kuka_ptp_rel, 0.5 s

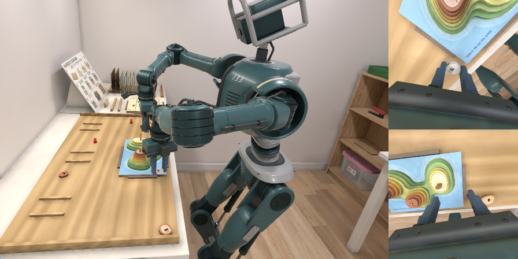R joints 99 42 -106 111 -87 78 60, 424 -158 101, 0 1 -100, 13 -99 -1, 62. L joints 96 34 -111 118 86 -72 18, 370 104 54, 0 0 -100, -91 -42 0, 30. Torso joints 397. Base. Camera 404 874 574, -17 -89 -42, -99 14 9

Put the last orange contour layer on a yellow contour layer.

R: PTP_REL {A1 -1.32, A2 18.92, A3 -7.64, A4 11.63, A5 -9.30, A6 -4.43, A7 -24.23}
L: PTP_REL {A1 2.94, A2 -8.24, A3 5.12, A4 -10.71, A5 8.27, A6 -4.02, A7 40.29}
L: GRIP(19.0)
SET_torso({t1 -1.4})
